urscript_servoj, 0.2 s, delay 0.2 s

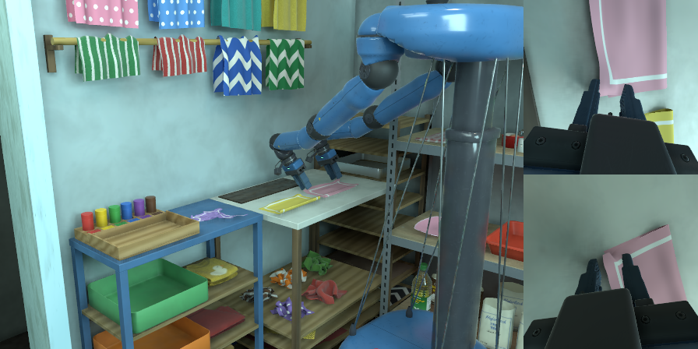R joints -5 50 30 -16 -101 99, 610 -227 761, -33 -30 -90, -94 11 31, 30. L joints -13 49 29 28 -93 -86, 592 -8 759, -34 -40 -85, -94 18 28, 30. Torso joints 598. Base. Camera -828 1476 1323, 73 -64 -24, -66 -75 -1
servoj([-0.0909, 0.8667, 0.5223, -0.2753, -1.7606, 1.7246]) # right
rq_move(172) # right
servoj([-0.2273, 0.8594, 0.5001, 0.4811, -1.6227, -1.5058]) # left
rq_move(175) # left
set_torso([0.598])
set_base([0.000, 0.000, 0.0000])

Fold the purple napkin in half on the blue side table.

servoj([-0.0906, 0.7399, 0.8166, -0.2741, -1.8027, 1.7124]) # right
servoj([-0.2359, 0.7380, 0.7860, 0.4459, -1.6604, -1.4716]) # left
